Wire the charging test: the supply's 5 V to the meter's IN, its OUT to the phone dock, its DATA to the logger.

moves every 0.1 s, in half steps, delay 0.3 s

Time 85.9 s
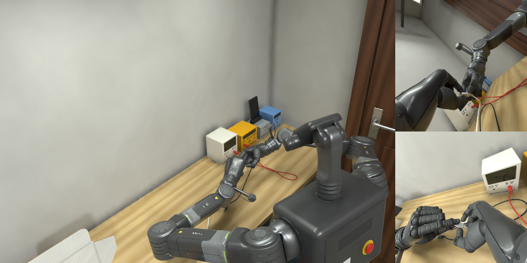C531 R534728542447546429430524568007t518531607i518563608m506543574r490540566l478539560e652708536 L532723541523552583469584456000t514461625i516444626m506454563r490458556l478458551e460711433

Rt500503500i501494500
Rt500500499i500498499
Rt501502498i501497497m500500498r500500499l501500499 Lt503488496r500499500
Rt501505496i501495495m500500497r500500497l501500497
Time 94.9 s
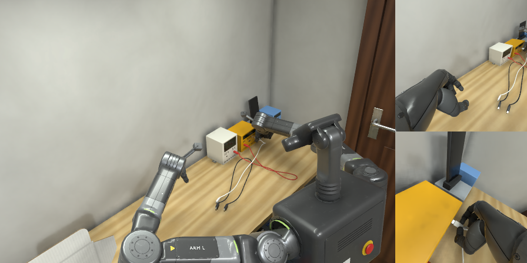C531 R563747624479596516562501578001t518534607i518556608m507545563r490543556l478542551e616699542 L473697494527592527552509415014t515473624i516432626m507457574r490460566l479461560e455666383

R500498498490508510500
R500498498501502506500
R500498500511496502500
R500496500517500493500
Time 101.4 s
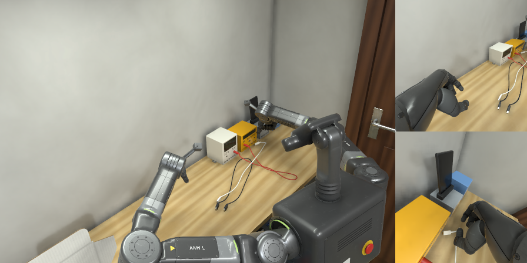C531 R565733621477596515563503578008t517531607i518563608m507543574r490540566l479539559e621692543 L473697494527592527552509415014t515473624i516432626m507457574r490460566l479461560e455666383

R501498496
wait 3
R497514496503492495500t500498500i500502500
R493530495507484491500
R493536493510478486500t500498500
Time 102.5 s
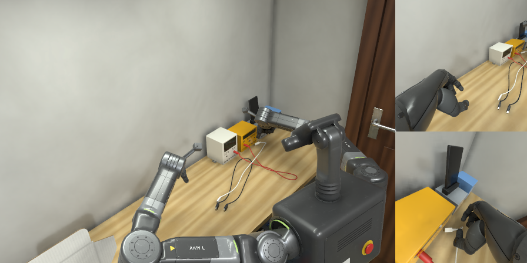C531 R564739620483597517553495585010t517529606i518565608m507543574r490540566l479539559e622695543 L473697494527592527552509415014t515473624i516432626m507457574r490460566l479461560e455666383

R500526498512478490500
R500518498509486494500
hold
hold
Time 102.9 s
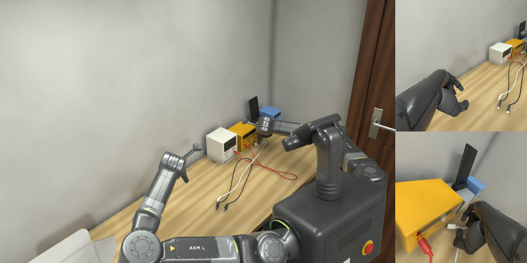C531 R563746620489597524534482592011t517529606i518565608m507543574r490540566l479539559e627698543 L473697494527592527552509415014t515473624i516432626m507457574r490460566l479461560e455666383

hold
R499510508496500501500
R499522516492500499500
R497528519492500499500
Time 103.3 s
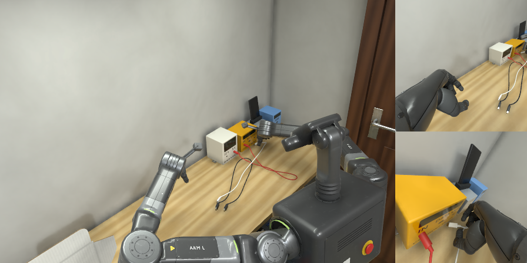C531 R563747620489596525531479593011t517529606i518565608m507543574r490540566l479539559e628699542 L473697494527592527552509415014t515473624i516432626m507457574r490460566l479461560e455666383

R498524514494500501500
R499518506
R502510502
R502504500
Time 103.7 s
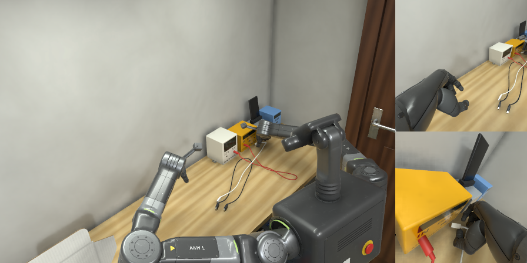C531 R562752623489597520531485594011t517529606i518565608m507543574r490540566l479539559e623701542 L473697494527592527552509415014t515473624i516432626m507457574r490460566l479461560e455666383

R502502500
hold
hold
Rt500503500i500497500
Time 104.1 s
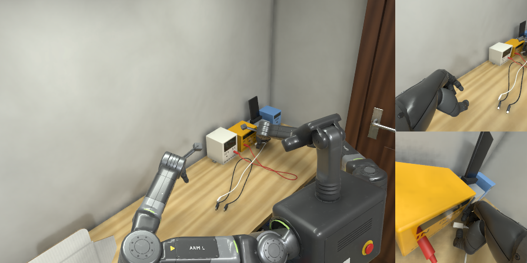C531 R562754624488597520531485594011t517529606i518565608m507543574r490540566l479539559e623702542 L473697494527592527552509415014t515473624i516432626m507457574r490460566l479461560e455666383

Rt500505500i500495500
Ri500495500
Ri501494500
Rt500502500i501494500
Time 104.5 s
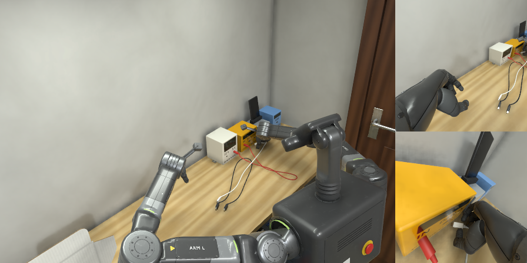C531 R562754624488597520531485594009t517530607i518564608m507543574r490540566l479539559e623702542 L473697494527592527552509415014t515473624i516432626m507457574r490460566l479461560e455666383

Ri501494500
Rt500499499i500498498r500500499
Rt501502497i501497496m500500498r500500498l500501498
Rt501506496i501495495m500500497r500500497l501500497
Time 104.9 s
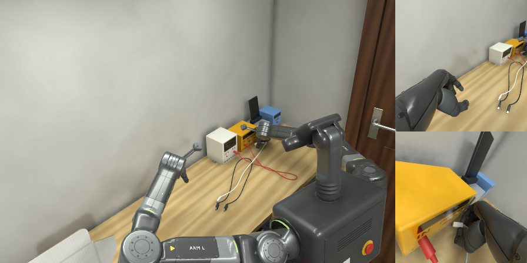C531 R562754624488597520531485594003t517533607i518558609m507543574r490540566l479539559e623702542 L473697494527592527552509415014t515473624i516432626m507457574r490460566l479461560e455666383

Ri501495497m500500497r500500497
Rt500506498i501494498m500500497r500500497l501501497
Rm500500497r500500497l501500498
Rm500500497r500500497l500500498
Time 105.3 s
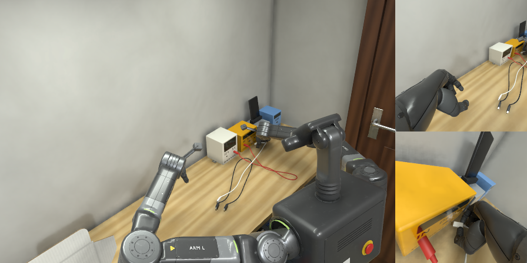C531 R562754624488597520531485594002t518534605i519557607m507543572r490540564l479539557e623702542 L473697494527592527552509415014t515473624i516432626m507457574r490460566l479461560e455666383

Rm500500497r500500497l500500498
hold
R504496497t500507496i501492496m500500497r500501497l500501498
R509490492497508509500t501510494i502489494m500500497
R514482487497516519500t501511494
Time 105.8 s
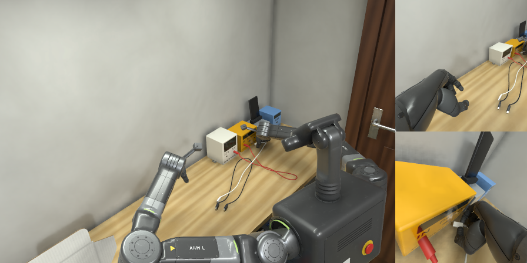C531 R562754624488597520531485594001t518534606i519557608m507543568r490540560l479540554e623702542 L473697494527592527552509415014t515473624i516432626m507457574r490460566l479461560e455666383

R514482485496522525500t501512494i502488494m500501498r499501498l500501499
R514486487498526525500
R508488488498528525500m500501499l500501499
R507488491500530524500e510498500
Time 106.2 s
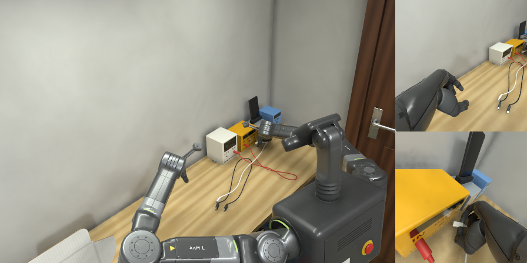C531 R564752622482596520539489591001t518534606i520557608m507543564r490541557l479540552e626702542 L473697494527592527552509415014t515473624i516432626m507457574r490460566l479461560e455666383

R505488493502530524500
R505490495504530524500
R505490495504530524500
R504492497506530523500
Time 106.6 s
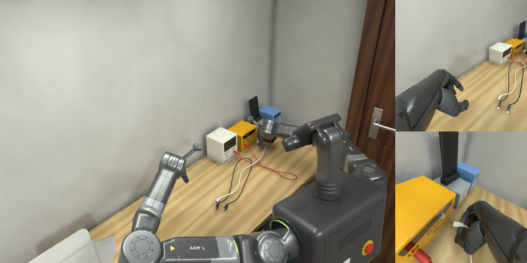C531 R565750620468591526561499579001t518534606i518557608m507544563r490542556l478541551e630702542 L473697494527592527552509415014t515473624i516432626m507457574r490460566l479461560e455667383

R498494500506528523500
R492496503507524519500
R494496503504516511500
R498496500503506504500
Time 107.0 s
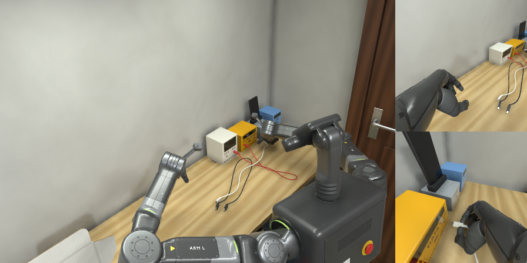C531 R565748621459584537576508565001t518534606i518557608m507544563r490542556l478541551e630704542 L473697494527592527552509415014t515473624i516432626m507457574r490460566l479461560e455667383

hold
R502498498
R502498500500498502500
R497498505505494507500
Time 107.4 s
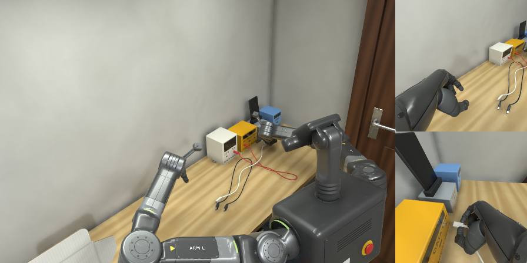C531 R563748621458580542580510560001t518534606i518557608m507544563r490542556l478541551e629705542 L473697494527592527552509415014t515473624i516432626m507457574r490460566l479461560e455667383

R493498507508488513500
R493498507506490511500
R497496507503496506500
R494498503
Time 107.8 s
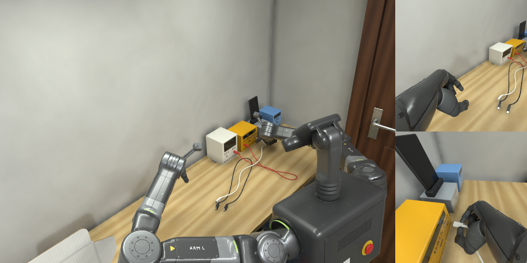C531 R563748622454578542577512562001t518534606i518557608m507544563r490542556l478541551e630705541 L473697494527592527552509415014t515473624i516432626m507457574r490460566l479461560e455667383

R496498501500500502500
R498498500495500507500
R500498500493500507500
R502498500503500495500
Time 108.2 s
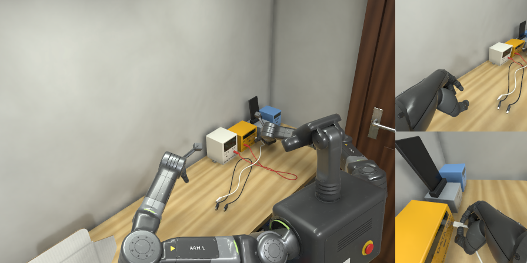C531 R561748623450576542575513565001t518534606i518557608m507544563r490542556l478541551e631706541 L473697494527592527552509415014t515473624i516432626m507457574r490460566l479461560e455667383

R502498500514500485500e490494502
R500500500504500497500
R500498500490500512500
R502500500497500505500
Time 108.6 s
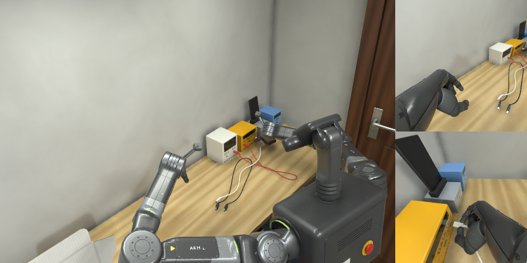C531 R561748624450576542575513565001t517534606i518557608m507544563r490542556l478541551e631707541 L473697494527592527552509415014t515473624i516432626m507457574r490460566l479461560e455667383

R500500500510500488500
R500500498503500495500
R500496498490500512500
R500494500497500505500
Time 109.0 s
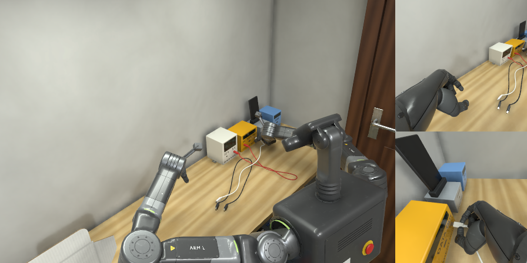C531 R561748624451576544575511565001t517534606i518557608m507544563r490542556l478541551e630706541 L473697494527592527552509415014t515473624i516432626m507457574r490460566l479461560e455666383

R500494500512500488500
R500496500507500491500
R500496500491498506500
R500494500482496515500
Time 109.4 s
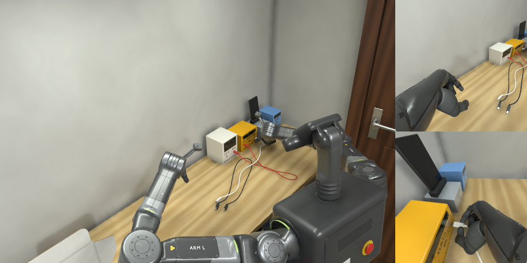C531 R561748624451576544575510565001t517534606i518557608m507544563r490542556l478541551e630706541 L473697494527592527552509415014t515473624i516432626m507457574r490460566l479461560e455666383

R500494500482498515500
R498496500484504513500e496490501
R498496498490506510500
R498496498501502506500
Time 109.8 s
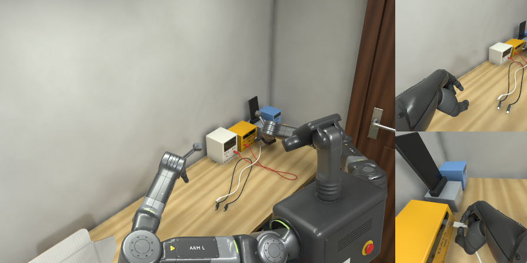C531 R561748624447576538573519565001t517534606i518557608m507544563r490542556l478541551e631706541 L473697494527592527552509415014t515473624i516432626m507457574r490460566l479461560e455666383

R500498500511496502500
R500498500517498493500
R498496498519504482500
R498494498520502476500
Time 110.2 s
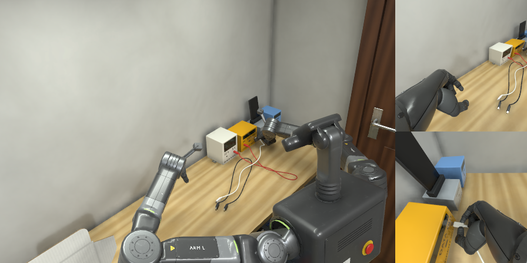C531 R561748623443574536573526563001t517534606i518557608m507544563r490542556l478541551e631705541 L473697494527592527552509415014t515473624i516432626m507457574r490460566l479461560e455666383

R498492500516496473500
R498494500513498480500
R496496499510504488500
R496498499506502501500
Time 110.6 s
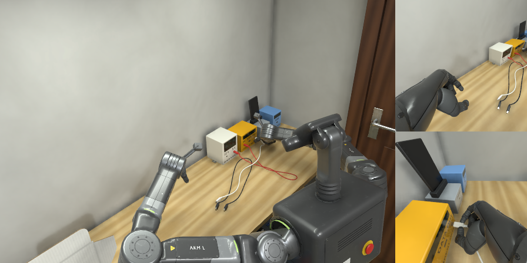C531 R561748624453576545575508565001t517534606i518557608m507544563r490542556l478541551e630706541 L473697494527592527552509415014t515473624i516432626m507457574r490460566l479461560e455666383

R498498500500494510500
R498496502491496516500t503512494m500501499r500501500
R496496501483500517500
R494496499486502511500
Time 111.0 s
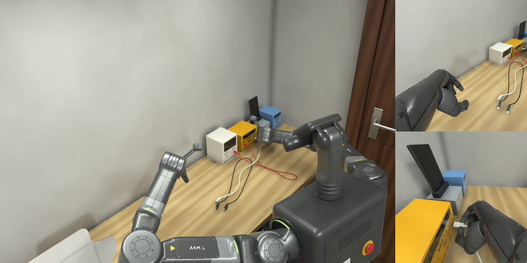C531 R561747624456575549575501566001t517534606i518557608m507544563r490542556l478541551e630707541 L473697494527592527552509415014t515473624i516432626m507457574r490460566l479461560e455666383

hold
hold
hold
R500494500508496490500e496492503
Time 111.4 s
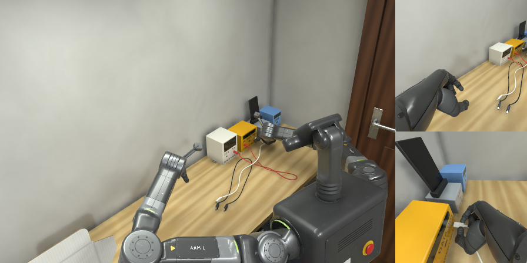C531 R561747624450576543575513565002t517534606i518557608m507545562r490543556l478541551e630706541 L473697494527592527552509415014t515473624i516432626m507457574r490460566l479461560e455666383

R504494499517496479500
R502496498519502479500
R500496498516506485500
R500498500513502494500
